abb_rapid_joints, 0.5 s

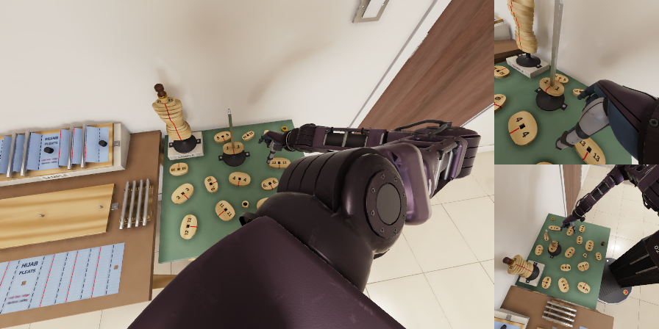R joints -55 58 18 112 29 -22 71, 304 -392 128, 20 36 -91, 85 -52 -1, 53, tips 13 -6 105, 13 84 105, 5 36 62, -8 34 56, -17 33 50. Torso joints 767. Base. Head -49 61. Camera 92 -53 730, 32 -37 -87, -76 -65 0
MoveAbsJ [-55.2,58.2,18.0,111.6,29.4,-21.7,70.6], vmax, fine, tool0;
g_MoveTo 53.2;
Set_thumb [12.8,-5.8,104.5];
Set_index [12.7,83.9,105.1];
Set_middle [5.2,36.1,62.2];
Set_ring [-8.0,33.6,55.7];
Set_little [-17.5,33.0,50.3];
Set_torso [766.6];
Set_base [0.0,0.0,0.0];
Set_head [-49.2,60.6];

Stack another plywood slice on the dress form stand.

MoveAbsJ [-67.5,46.7,26.4,115.9,60.1,-15.9,25.2], vmax, fine, tool0;
g_MoveTo 53.3;
Set_thumb [12.9,-6.6,104.5];
Set_index [12.7,84.7,105.7];
Set_middle [5.2,36.4,61.5];
Set_ring [-8.0,33.7,55.8];
Set_little [-17.3,32.9,50.4];
Set_base [-0.2,-0.1,0.0];
Set_head [-49.1,60.6];
